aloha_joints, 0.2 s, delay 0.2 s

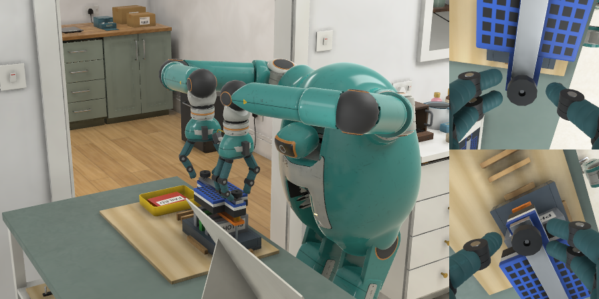R joints 98 42 -65 102 98 -97 -76, 413 -37 173, -1 0 -100, -92 39 1, 41, tips 0 -29 145, 12 28 146, -12 28 146. L joints 106 59 -79 110 106 -87 78, 411 119 175, -2 0 -100, -100 -9 2, 40, tips 0 29 146, 12 -28 147, -12 -28 147. Torso joints 477. Base. Camera 1219 1401 797, -49 -81 -32, -86 52 0
[1.842, 1.021, -1.375, 1.916, 1.846, -1.518, 1.366, 0.32, 0.000, 0.029, 0.146, 0.012, -0.028, 0.147, -0.012, -0.028, 0.147, 1.711, 0.731, -1.136, 1.782, 1.703, -1.697, -1.318, 0.32, 0.000, -0.029, 0.145, 0.012, 0.028, 0.146, -0.012, 0.028, 0.146, 0.477, 0.000, 0.000, 0.000]

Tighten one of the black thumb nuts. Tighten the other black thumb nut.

[1.899, 1.017, -1.453, 1.906, 1.874, -1.473, 2.279, 0.24, 0.000, 0.025, 0.146, 0.012, -0.024, 0.147, -0.012, -0.023, 0.147, 1.681, 0.709, -1.096, 1.773, 1.679, -1.732, -2.241, 0.22, 0.000, -0.021, 0.144, 0.012, 0.022, 0.145, -0.012, 0.021, 0.145, 0.478, 0.000, 0.000, 0.000]
